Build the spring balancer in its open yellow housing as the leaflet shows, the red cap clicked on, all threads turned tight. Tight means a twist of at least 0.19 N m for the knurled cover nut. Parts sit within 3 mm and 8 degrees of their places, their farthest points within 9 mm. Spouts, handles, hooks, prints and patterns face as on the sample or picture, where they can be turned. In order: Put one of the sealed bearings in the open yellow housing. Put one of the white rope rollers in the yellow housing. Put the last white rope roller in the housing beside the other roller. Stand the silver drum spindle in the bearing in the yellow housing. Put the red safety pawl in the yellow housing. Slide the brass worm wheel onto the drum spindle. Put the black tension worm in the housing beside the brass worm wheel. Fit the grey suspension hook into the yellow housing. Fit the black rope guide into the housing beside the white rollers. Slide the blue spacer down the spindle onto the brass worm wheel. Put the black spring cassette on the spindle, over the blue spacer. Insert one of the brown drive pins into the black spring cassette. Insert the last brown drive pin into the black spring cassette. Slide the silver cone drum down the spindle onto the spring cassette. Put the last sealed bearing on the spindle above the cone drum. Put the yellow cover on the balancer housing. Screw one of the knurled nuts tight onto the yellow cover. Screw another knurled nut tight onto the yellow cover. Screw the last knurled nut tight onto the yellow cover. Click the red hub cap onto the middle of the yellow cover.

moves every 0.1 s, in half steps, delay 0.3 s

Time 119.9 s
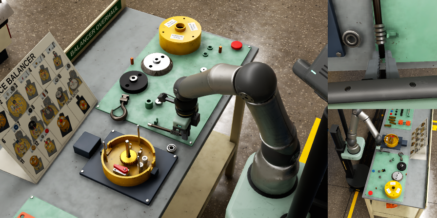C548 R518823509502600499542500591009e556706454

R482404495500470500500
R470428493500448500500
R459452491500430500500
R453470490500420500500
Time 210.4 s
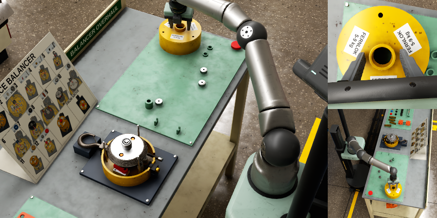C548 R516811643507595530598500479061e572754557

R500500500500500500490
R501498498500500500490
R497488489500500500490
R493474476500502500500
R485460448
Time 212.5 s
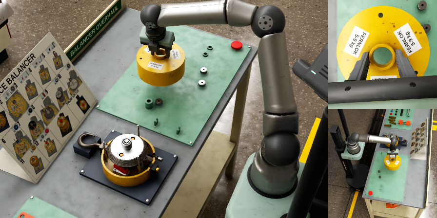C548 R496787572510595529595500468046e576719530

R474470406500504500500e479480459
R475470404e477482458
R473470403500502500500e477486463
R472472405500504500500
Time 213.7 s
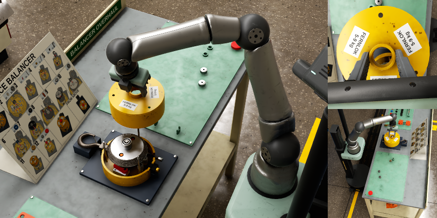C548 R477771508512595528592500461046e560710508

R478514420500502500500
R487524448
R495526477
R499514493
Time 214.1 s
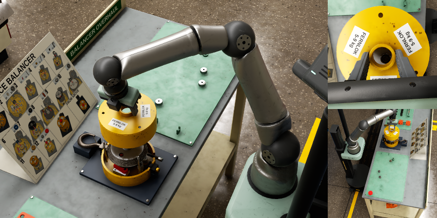C548 R471770488513595528591500458046e550712503

hold
R500496500
hold
R500498500
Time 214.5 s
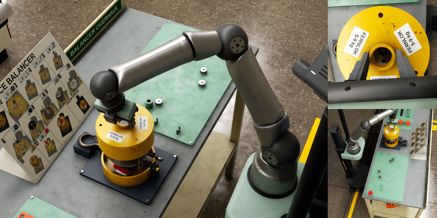C548 R470775482513595528591500458046e545714502

R500506500
R502516501
R502520501
R500516500
R500514500
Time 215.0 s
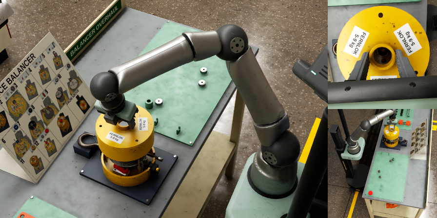C548 R470777483513595528591500458046e545714502

R501518498
R501530498
R500542500
R502544501
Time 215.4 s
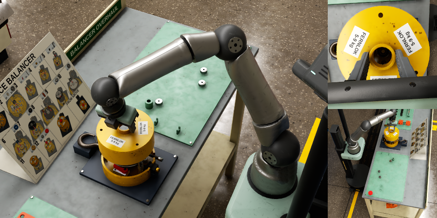C548 R470781483513595528591500458046e545715503

R500540500
R501530498
R501520498
R501514498e495500497
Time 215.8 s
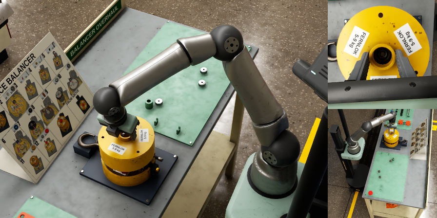C548 R470791483513595528591500458046e543717505

R500512500e496500495
R500512500
R500520500
R500530500
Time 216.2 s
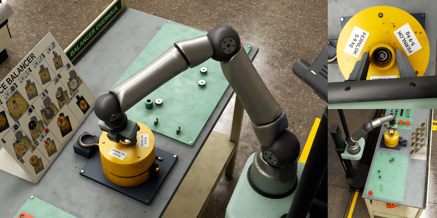C548 R470796483513595528591500458046e541718505

R500536500
R502532501
hold
hold
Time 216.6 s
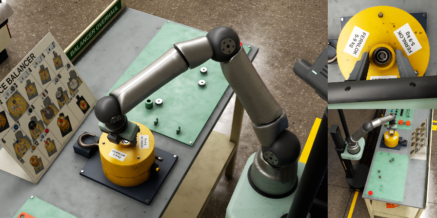C548 R470798483513595529591501458046e540718505

R502512501
R502500501
R502498501
hold
hold
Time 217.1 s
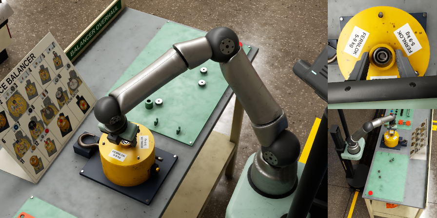C548 R470798483513595529591500458046e540719505

R502502501498502499510
R502502501498502499508
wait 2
R500490500
R500472500500498500500
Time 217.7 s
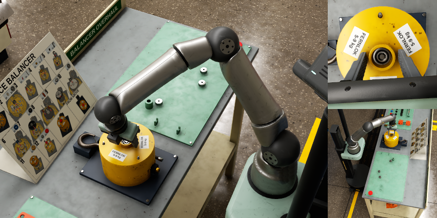C548 R470798483514595528590500457054e540719505

R508456511499494502500
R520448527497488501500
R535464553495476502500
R548496576492464502500
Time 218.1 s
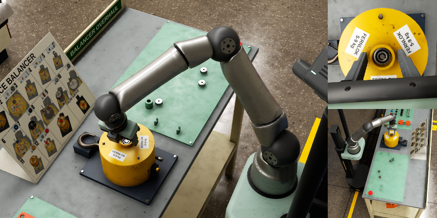C548 R470796483514595528591500458054e541718505

R560520592492458502500
R566530597491456500500
R567534598491454500500
R566536600491454500500e596512559
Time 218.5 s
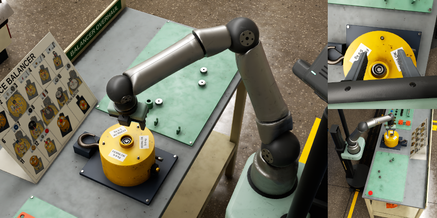C548 R477789494507596526597500474054e556712508

R568534601489454499500e592530573
R568534601490454497500e590542576
R570534602493454496500e589552576
R568534601493454496500e586562572
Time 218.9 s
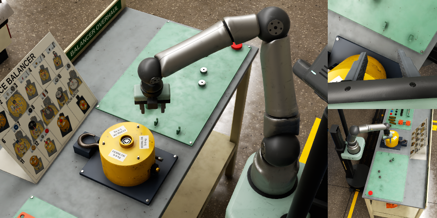C548 R492796515498598521600500509054e578711518

R569536599491454495500e584568564
R570536597492452493500e577570555
R569534599492452493500e568568546
R569534599493454492500e561566538
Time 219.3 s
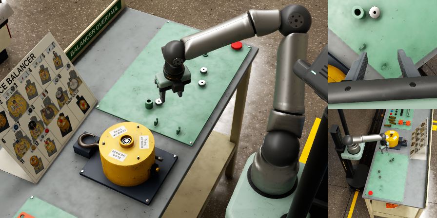C548 R507803537494599512590500543054e598722534

R568534596495456493500e552562530
R565532590497458494500e542556523
R554526573497466494500e530544516
R535516549498476495500e515528510
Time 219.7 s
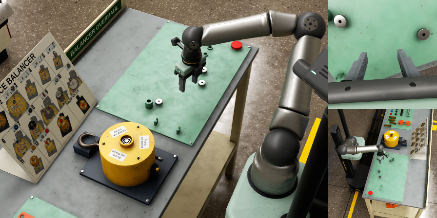C548 R523811559496600504569500572054e614738545

R517508527500486496500
R508504511501494498500
hold
hold
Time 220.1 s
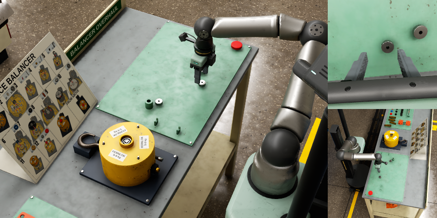C548 R535817574499600500548501588054e621748549

hold
hold
R498514499500500500488
R500530500
